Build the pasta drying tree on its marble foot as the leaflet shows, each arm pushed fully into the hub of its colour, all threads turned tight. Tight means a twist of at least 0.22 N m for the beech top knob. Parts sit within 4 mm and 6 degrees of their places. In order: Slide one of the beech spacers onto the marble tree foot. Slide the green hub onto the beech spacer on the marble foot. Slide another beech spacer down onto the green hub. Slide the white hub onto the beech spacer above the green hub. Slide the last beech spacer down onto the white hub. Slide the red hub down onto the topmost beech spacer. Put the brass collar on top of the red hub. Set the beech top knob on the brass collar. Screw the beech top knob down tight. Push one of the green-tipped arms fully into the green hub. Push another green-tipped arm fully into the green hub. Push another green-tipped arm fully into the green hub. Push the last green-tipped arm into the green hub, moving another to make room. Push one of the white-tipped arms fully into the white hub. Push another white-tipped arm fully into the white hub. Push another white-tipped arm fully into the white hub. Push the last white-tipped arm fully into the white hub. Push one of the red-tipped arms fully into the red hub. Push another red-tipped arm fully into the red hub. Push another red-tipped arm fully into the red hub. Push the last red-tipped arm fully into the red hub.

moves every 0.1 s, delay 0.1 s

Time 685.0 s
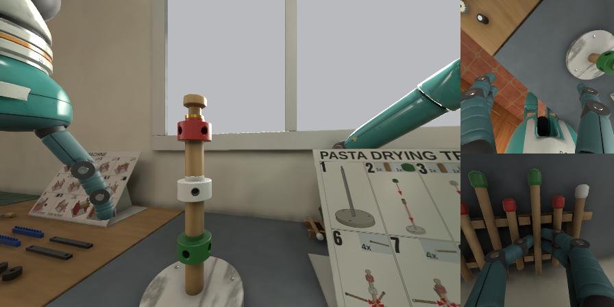C500 R583556372490599503404489526007t500488645i512512646m488512647e605463307 L446516288500600500586500551126t500575645i512426647m488426647e397464232 E469500

R500495500
R500489500500499500500
R500482497501492500500
R496479494502483500500
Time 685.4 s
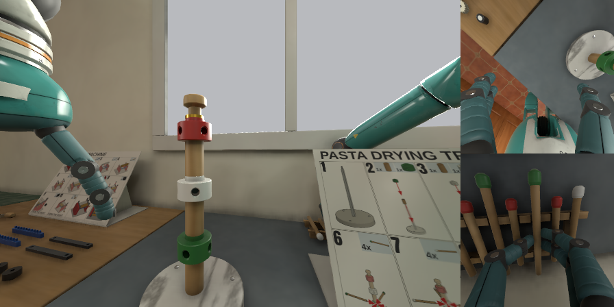C500 R583553372490599503404489524007t500487646i512512646m488512647e606462306 L446516288500600500586500551126t500575645i512426647m488426647e397464232 E469500

R486480492503471501500
R475483491504460502500
R466487491506455502500
R459491494507455502500
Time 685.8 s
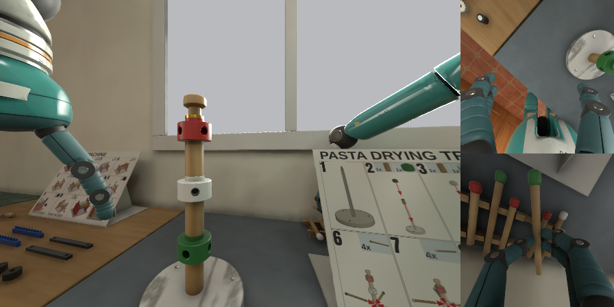C500 R575545368487599503404488475007t500487646i512512646m488512647e609459303 L446516288500600500586500551126t500575645i512426647m488426647e397464232 E469500

R453494495507455502500
R449495495508454502500e484498511
R447495495509454502500e481497512
R446495495509455502500e479499513
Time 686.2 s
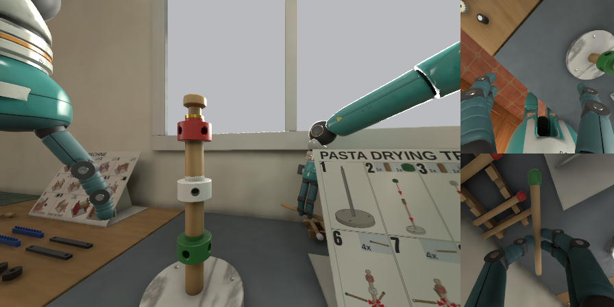C500 R557542366482598504436492423007t500487646i512512646m488512647e605458306 L446516288500600500586500551126t500575645i512426647m488426647e397464232 E469500

R446495494509456501500e477501514
R444495493510455501500e475501514
R443494492510455501500e473501513
R444493490511455501500e471501513
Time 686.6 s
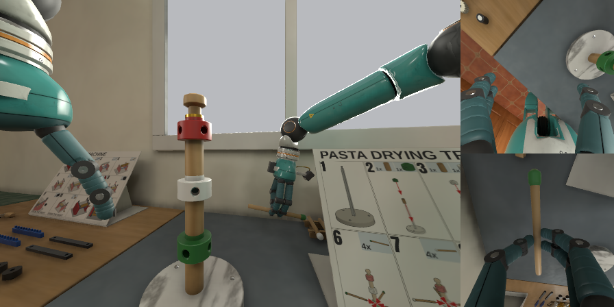C500 R529540363478597504509506401007t500487646i512512646m488512647e595458312 L446516288500600500586500551126t500575645i512426647m488426647e397463232 E469500

R446493488511456500500
R448494485511456499500
R451494482512456499500
R455497478511457499500
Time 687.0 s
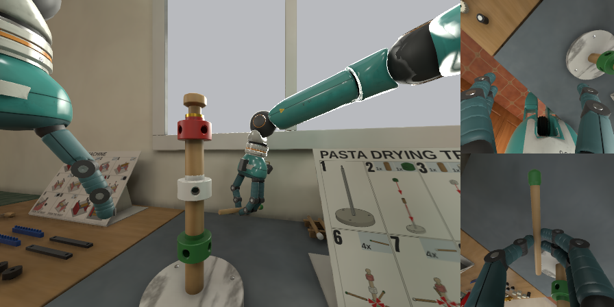C500 R505536358476597505569521431007t500487646i512512646m488512647e582458317 L446515288500600500586500551126t500575645i512426647m488426647e397463232 E469500

R469502479509466500500
R484505484506477500500
R493504490503487500500
R497502495501494500500
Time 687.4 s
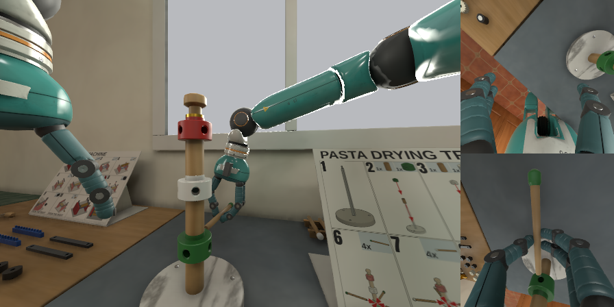C500 R493537350475597505593525472007t500487646i512512646m488512647e574459319 L446515288500600500586500551126t500575645i512426647m488426647e397463232 E469500

R499501498
hold
hold
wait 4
R500501495500501500500e500495499
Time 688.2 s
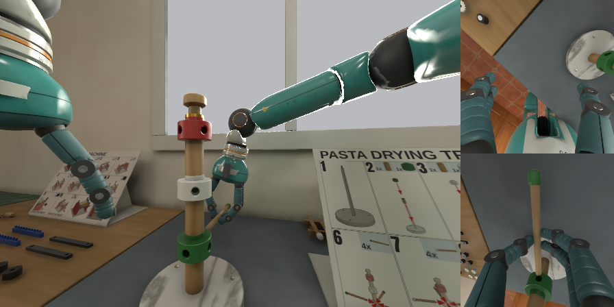C500 R493538349475597505593526475007t500487646i512512646m488512647e574460319 L446515288500600500586500551126t500575645i512426647m488426647e397463232 E469500

R499501490499502500500
R499501490499502500500
R499500493
R499500495
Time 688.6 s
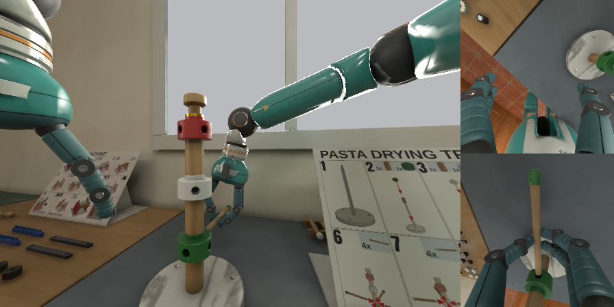C500 R493538346475597505593525473007t500487646i512512646m488512647e574458319 L446515288500600500586500551126t500575645i512426647m488426647e397463232 E469500

R498500496
R499500498
hold
hold
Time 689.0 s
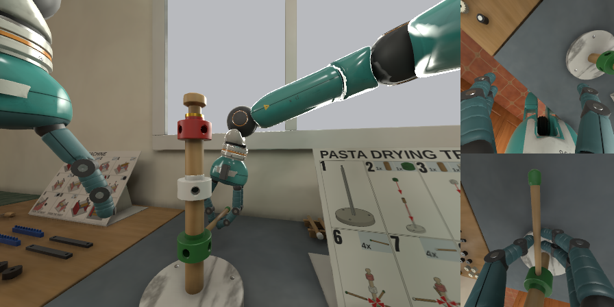C500 R492538344475597505593525472007t500487646i512512646m488512647e574458319 L446515288500600500586500551126t500575645i512426647m488426647e397463232 E469500

R498500495499499501500
R496501491498498501500
R496501491
R497501494499499500500
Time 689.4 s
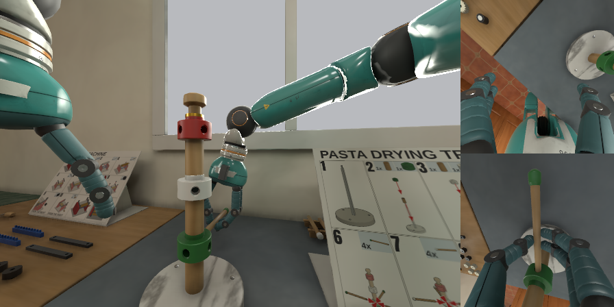C500 R491538342474597503593526473007t500487646i512512646m488512647e574458319 L446515288500600500586500551126t500575645i512426647m488426647e397463232 E469500

R499500497
hold
hold
hold
Rt500504498i500497499m500496498
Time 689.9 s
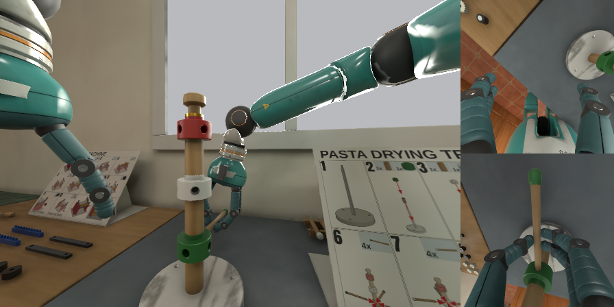C500 R491538341474597502593526474007t500487646i512512646m488512647e573458319 L446515288500600500586500551126t500575645i512426647m488426647e397463232 E469500

R500501499t500499500i500499500m500499500
Rt500498500i500502500m500502500
Rt500498500i500503500m500503500
R500500500t500497500i500504500m500504500
Rt500494500i500507500m500507500
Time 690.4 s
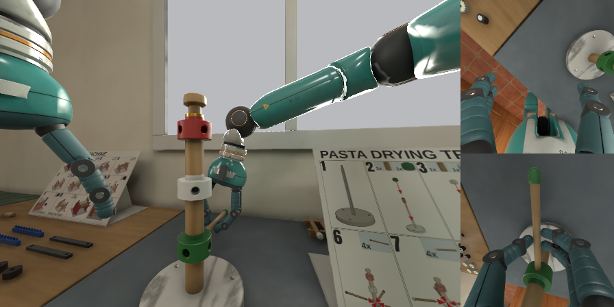C500 R491538341474597502593526474011t500485646i512514647m488513647e573458319 L446515288500600500586500551126t500575645i512426647m488426647e397463232 E469500

Ri500505500
hold
R501496500
R502491501
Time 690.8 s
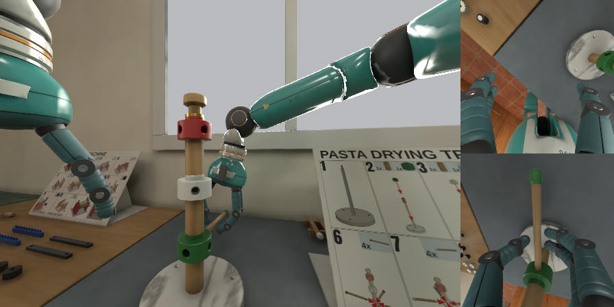C500 R491538341474597502593526474023t500479646i512519647m488519647e573458319 L446515288500600500586500551126t500575645i512426647m488426647e397463232 E469500

R504484501
R507480502500501500500
R514481511502510497500
R523485523505523492500
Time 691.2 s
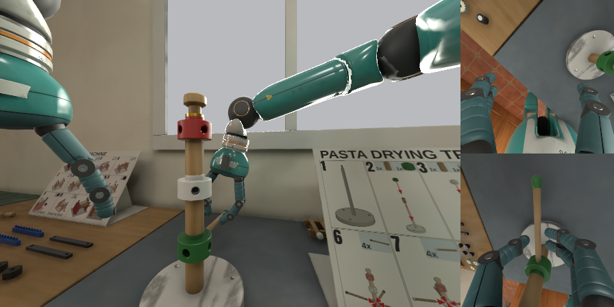C500 R493532341474596502593526473024t500479646i512520647m488520647e576456318 L446515288500600500586500551126t500575645i512426647m488426647e397463232 E469500

R534496529505534492500
R543509528504539495500e514494494
R550515524502541499500e521498493
R554513521501542502500e528500491
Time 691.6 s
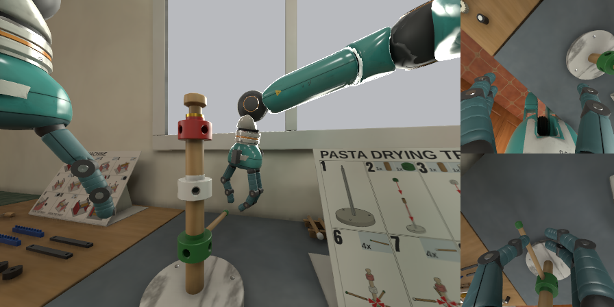C500 R507531353488598517574520435024t500479646i512520647m488520647e580452315 L446515288501600500586500551126t500575645i512426647m488426647e397463232 E469500

R557511517499542504500
R556507514498541506500
R556505513496541507500
R557504512495542507500
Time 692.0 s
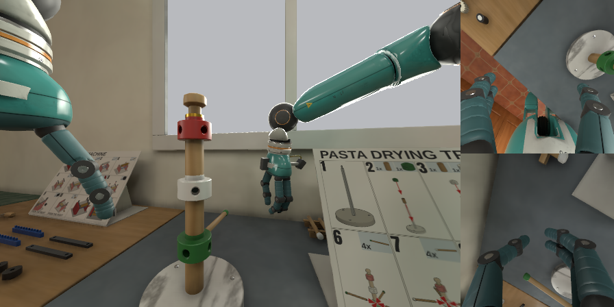C500 R532535361494598521519522404024t500479646i512520647m488520647e595453310 L446515288501600500586500551126t500575645i512426647m488426647e397463232 E469500

R558503510495543507500
R558502509494543508500
R559501508493544508500e524502482
R559500507492545507500e519501484
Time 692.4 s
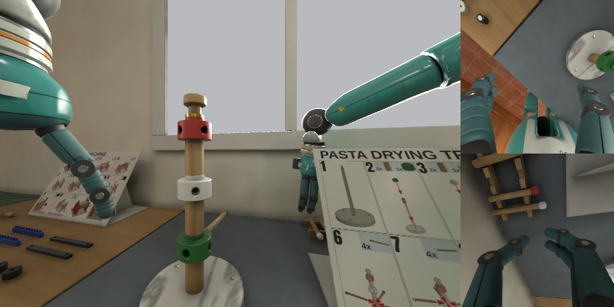C500 R558537365494598517454512412024t500479646i512520647m488520647e608456303 L446515288501600500586500551126t500575645i512426647m488426647e397463232 E469500

R556500506492545507500e516502488
R554503505491545506500
R550505505491545505500
R545507504491546504500
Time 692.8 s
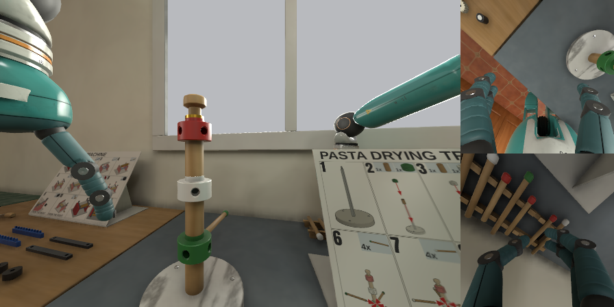C500 R583537367492599508408496462024t500479646i512520647m488520647e615457297 L446516288501600500586500551126t500575645i512426647m488426647e397464232 E469500

R533509501493539503500
R517510501496527501500
R507508501498516500500
R502505500499508500500
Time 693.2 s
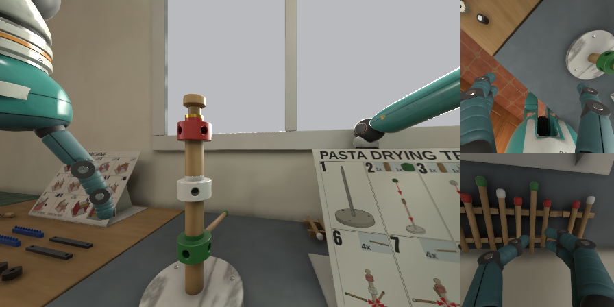C500 R598541368490599503402489519024t500479646i512520647m488520647e616459297 L446516288500600500586500551126t500575645i512426647m488426647e397463232 E469500

hold
R501500500
hold
hold
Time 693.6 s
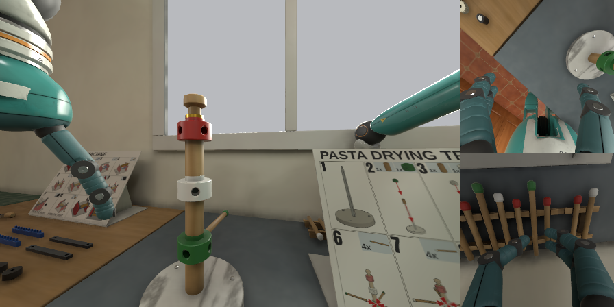C500 R599542368490599503404489526024t500479646i512520647m488520647e616459297 L446516288500600500586500551126t500575645i512426647m488426647e397463232 E469500

hold
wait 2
R500510500t500505500i500495500m500494500
R501521499
R501523499t500502500i500499500m500498500
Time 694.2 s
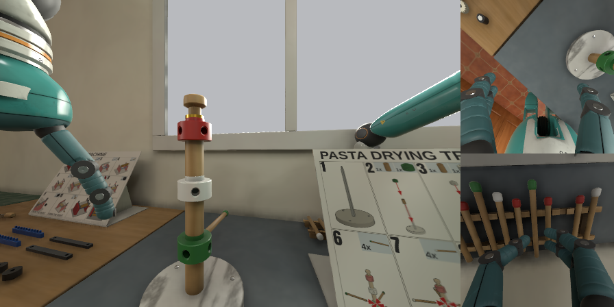C500 R599545368490599503404489526019t500481646i512518647m488518647e616460298 L446516288500600500586500551126t500575645i512426647m488426647e397463232 E469500

R501521500t500505498i500496499m500496498
R500517500t500501500i500498500m500499500
R499513499t500501500m500499500
R499509500
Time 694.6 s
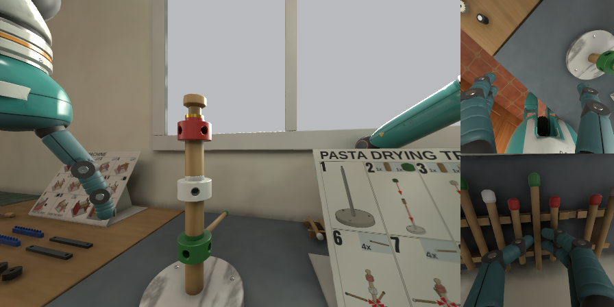C500 R599554368490599503404489526012t500485645i512514646m488514646e614462300 L446516288500600500586500551126t500575645i512426647m488426647e397463232 E469500

R499507500e496500504
hold
hold
Ri500501500
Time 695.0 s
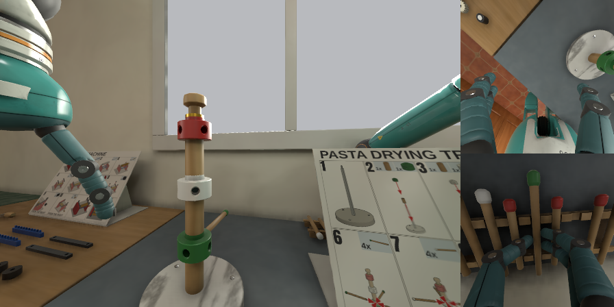C500 R599556368490599503404489526012t500485645i512514646m488513646e613462301 L446515288501600500586500551126t500575645i512426647m488426647e397463232 E469500

Rm500502500
hold
Rt500504500i500497500m500497500
Rt500505500i500496500
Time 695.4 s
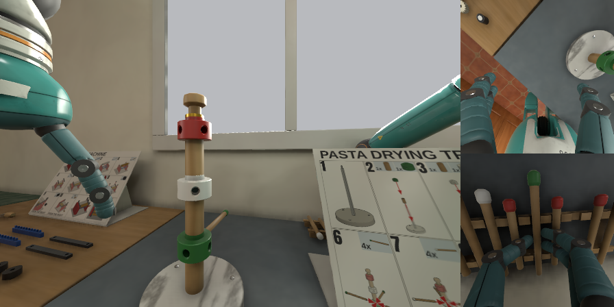C500 R599556368490599503404489526012t500485645i512514646m488514646e613462301 L446515288500600500586500551126t500575645i512426647m488426647e397463232 E469500

Rt500505500i500496500m500496500
Rt500502499i500499500m500499500
Rt500505497i500497498m500497498
Rt500508496i500495497m500495497
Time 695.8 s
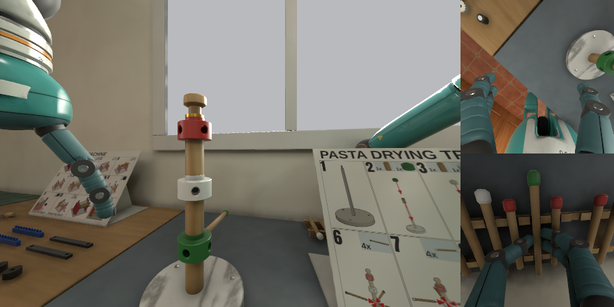C500 R599556368490599503404489526009t500486646i512513647m488513647e613462301 L446515288500600500586500551126t500575645i512426647m488426647e397463232 E469500

Rm500495498
Ri500494498
hold
Rm500495498
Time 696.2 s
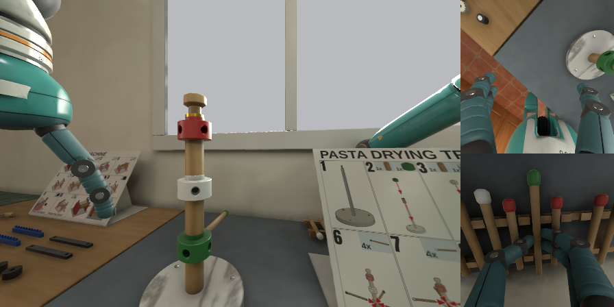C500 R598556368490599503404489526008t500487645i512512646m488512646e613462301 L446515288500600500586500551126t500575645i512426647m488426647e397463232 E469500

hold
R500499500
R501495500
R501489499
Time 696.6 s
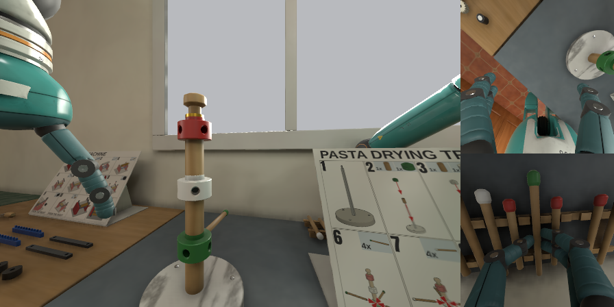C500 R599556368490599503404489526008t500487645i512512646m488512646e613462301 L446515288500600500586500551126t500575645i512426647m488426647e397463232 E469500

R499479496500498500500
R494470493501494500500
R480464495505485499500
R464463498508476499500
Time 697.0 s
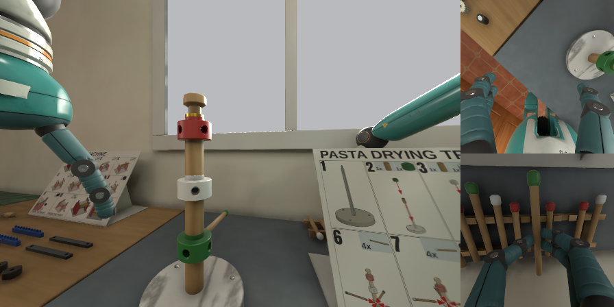C500 R597545366490599504402489519008t500487645i512512646m488512646e616459297 L446515288500600500586500551126t500575645i512426647m488426647e397463232 E469500

R454468501509472499500
R449474504509470498500
R446480505508468497500
R445483504508466496500e482491515
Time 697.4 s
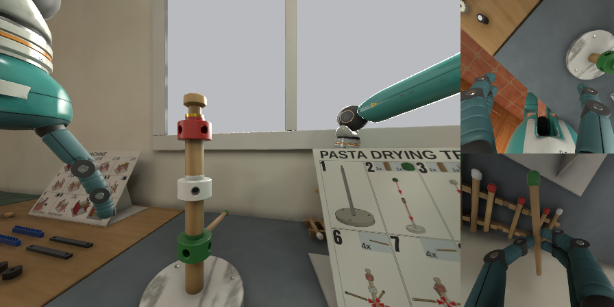C500 R576532367489598513404493474008t500487645i512512646m488512646e617456295 L446515288500600500586500551126t500575645i512426647m488426647e397463232 E469500

R445486502507465495500e478491516
R443488500506464495500e474491518
R443493498504463495500
R443493497504462495500
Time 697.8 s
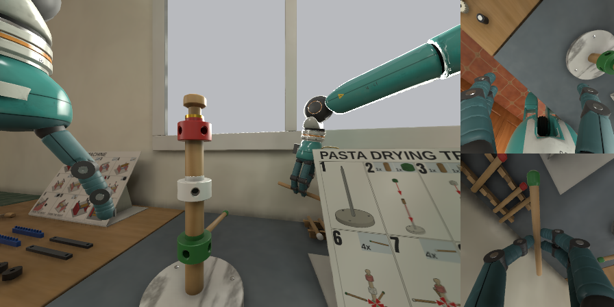C500 R551526368488598517431504427008t500487645i512512646m488512646e607453302 L446516288501600500586500551126t500575645i512426647m488426647e397463232 E469500

R444495495503460495500
R443497493502458494500
R444498491502458495500
R444499489501456496500
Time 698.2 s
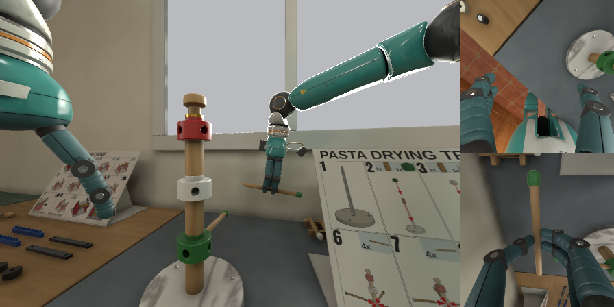C500 R525524365487598513487512401008t500487645i512512646m488512646e592452311 L446515288500600500586500551126t500575645i512426647m488426647e397463232 E469500

R445501487500455496500e457503514
R446502485499455498500e455505512
R448503483498454499500e457510510
R450505483497454500500e457513508
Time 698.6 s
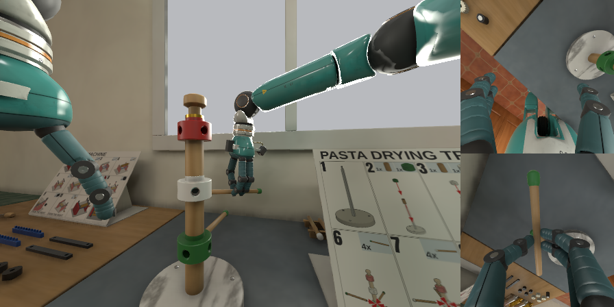C500 R504524360487599505546511412008t500487645i512512646m488512646e573453317 L446516288500600500586500551126t500575645i512426647m488426647e397463232 E469500

R452507482497454502500
R454506481496454504500
R456506479496454506500
R459509478496454508500
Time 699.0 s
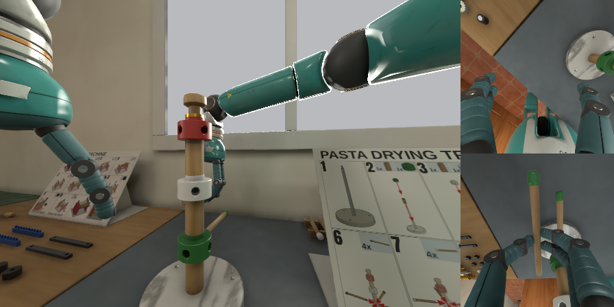C500 R480527350486598488595510471008t500487645i512512646m488512646e554460320 L446515288500600500586500551126t500575645i512426647m488426647e397463232 E469500

R462510478495455510500
R464510478495455512500
R468511478495456514500
R472511478495456515500
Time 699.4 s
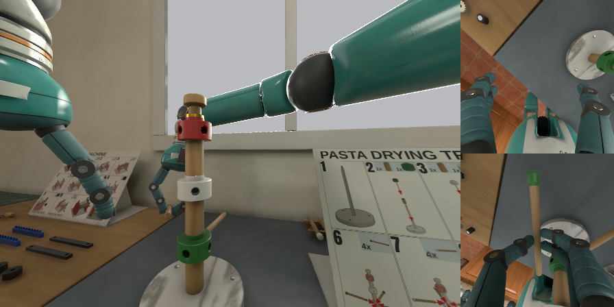C500 R463531340485594470590525536008t500487645i512512646m488512646e537470319 L446516288500600500586500551126t500575645i512426647m488426647e397463232 E469500

R478512479495457517500
R485513481496459518500
R493511487497468516500
R499507493499479511500
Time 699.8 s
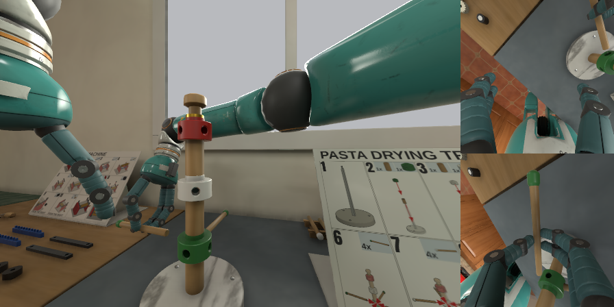C500 R455537331486588455543546577008t500487645i512512646m488512646e524480314 L446516288500600500586500551126t500575645i512426647m488426647e397463232 E469500

R502504497500488506500
R502502499500495503500
R500501499500498501500
R500500500
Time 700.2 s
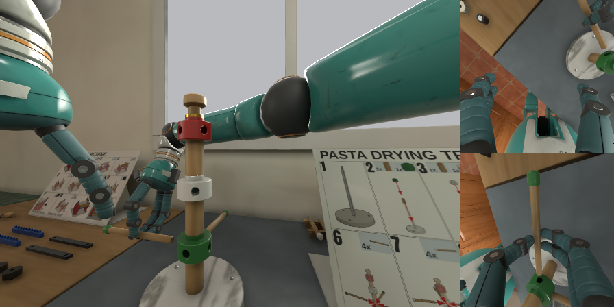C500 R455538330486587452527550583008t500487645i512512646m488512646e523483314 L446515288500600500586500551126t500575645i512426647m488426647e397463232 E469500

hold
hold
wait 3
R505500499
R510499497500500501500
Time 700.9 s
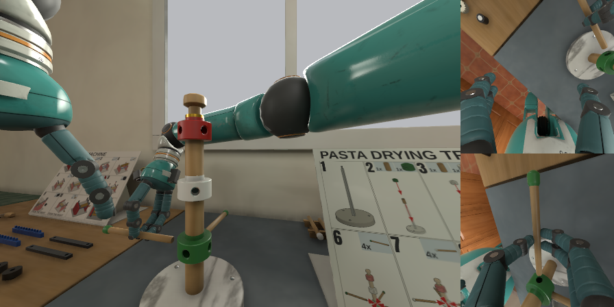C500 R455538330486587452526550583008t500487645i512512646m488512646e523483313 L446516288500600500586500551126t500575645i512426647m488426647e397463232 E469500

R511499497
R508500497
R505501497
R503500499
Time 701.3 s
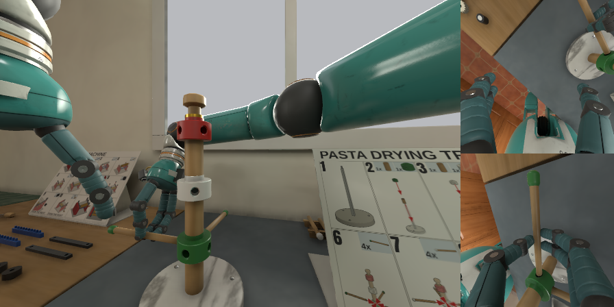C500 R459538328485587453526550583008t500487645i512512646m488512646e530482317 L446515288500600500586500551126t500575645i512426647m488426647e397463232 E469500

R502499500
hold
hold
hold
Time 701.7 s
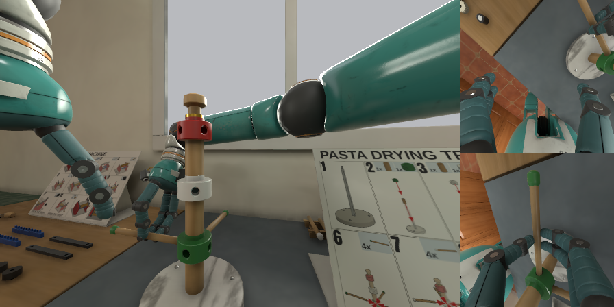C500 R460538328485587452526550583008t500487645i512512646m488512646e532482317 L446516288500600500586500551126t500575645i512426647m488426647e397463232 E469500

R505501498499500499500
R509501496499499498500e507496502
R509501496
R506500498500499499500
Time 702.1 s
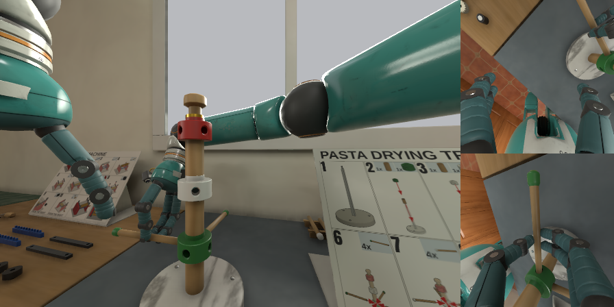C500 R462538327487586451526550582008t500487645i512512646m488512646e534482318 L446516288501600500586500551126t500575645i512426647m488426647e397463232 E469500

R504502499
hold
hold
hold
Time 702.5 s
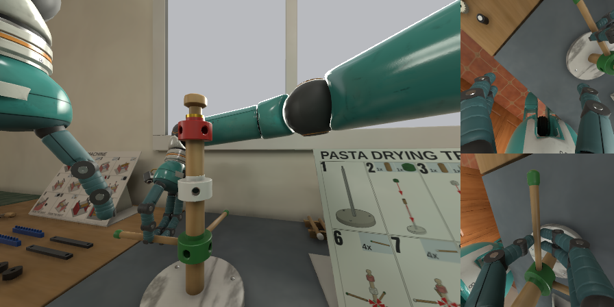C500 R463539327488587451526550583008t500487645i512512646m488512646e535481318 L446516288501600500586500551126t500575645i512426647m488426647e397463232 E469500

R501500500t500503499i500497499m500497499
R500500500t500501500i500499500m500499500
Rt500498500i500502500m500502500
Rt500497500i500503500m500503500
Rt500496500i500504500m500504500
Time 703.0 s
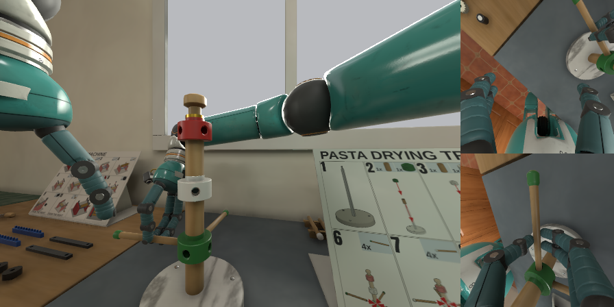C500 R463538327488587451526550583010t500486646i512513647m488513646e535481318 L446516288501600500586500551126t500575645i512426647m488426647e397463232 E469500

Rt500494500i500505500m500505500
Ri500505500
Rm500503500
hold
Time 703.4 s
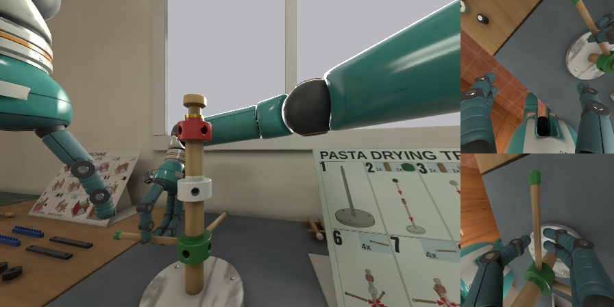C500 R463538327488587451526550583019t500481646i512517646m488517646e535481318 L446516288500600500586500551126t500575645i512426647m488426647e397463232 E469500

R500497502
R500492505
R500485508m500501500
R501481511
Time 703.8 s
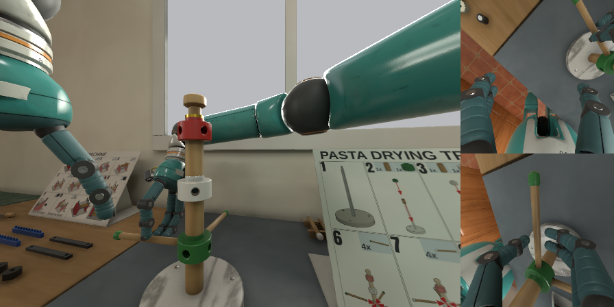C500 R463537328488587451526550583023t500479645i512520646m488519646e534480318 L446516288500600500586500551126t500575645i512426647m488426647e397463232 E469500

R510478517503511495500
R522476523508528488500
R537482525509539485500
R549492522508544486500
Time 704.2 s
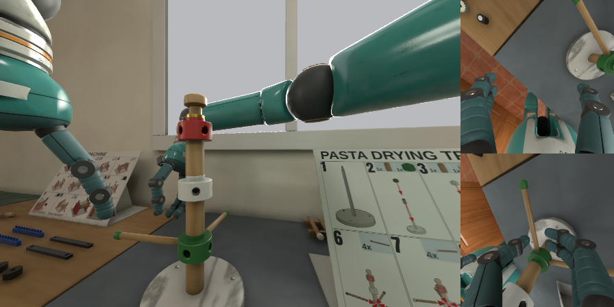C500 R468527335487590459546542578023t500479645i512520646m488520646e539473319 L446516288501600500586500551126t500575645i512426647m488426647e397463232 E469500

R555501518505545489500
R557504515503545491500e563482498
R558506514501545492500
R557505512500544493500
